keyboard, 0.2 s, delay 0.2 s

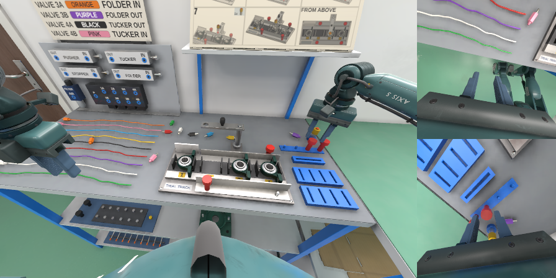R 384 339 403, 0 100 0, -81 0 59, 35. L -325 271 203, 0 100 0, 99 0 -11, 34. Base. Head 0 41. Camera 412, 0 66 75, 100 0 0

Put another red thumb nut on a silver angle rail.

R> f10 L> q22
